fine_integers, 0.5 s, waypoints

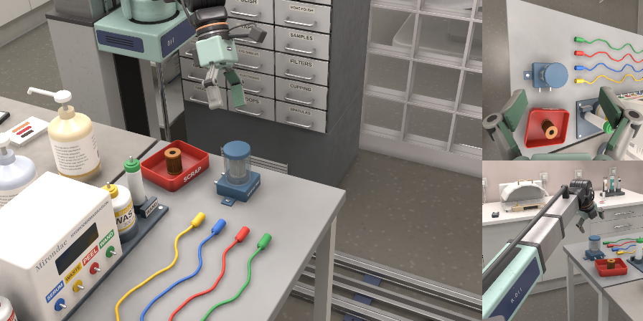R 637 -589 177, 41 -41 -81, 2 -89 46, 96. Camera 1161 -1504 812, -39 71 -59, 89 46 -4
63684,-58930,17717,26114,1602,5601,9599

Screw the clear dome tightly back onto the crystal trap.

61835,-57019,19975,23502,1435,7610,9600
